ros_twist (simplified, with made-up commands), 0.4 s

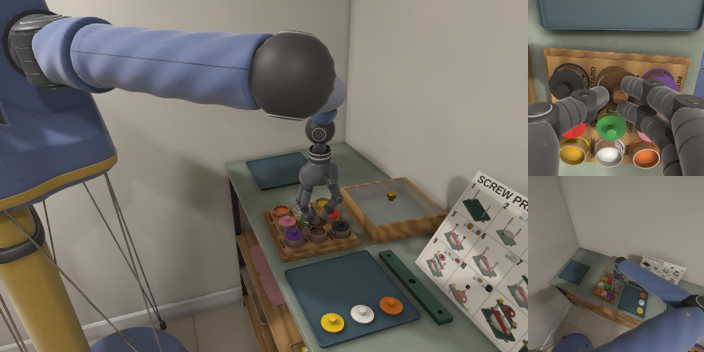R 573 -530 119, 0 0 -100, -90 44 0, 10, tips 0 -19 177, 15 14 178, -15 12 177. Camera -99 -1162 749, 53 70 -47, 77 -63 -6

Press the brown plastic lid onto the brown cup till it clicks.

twist: {linear: {x: 0.022, y: 0.024, z: -0.027}, angular: {x: 0.00, y: 0.00, z: 0.00}}
gripper: {position: 0.000}
thumb: {thumb_x: 0.000, thumb_y: 0.000, thumb_z: 0.000}
index: {index_x: 0.000, index_y: 0.000, index_z: 0.000}
middle: {middle_x: 0.000, middle_y: 0.000, middle_z: 0.000}
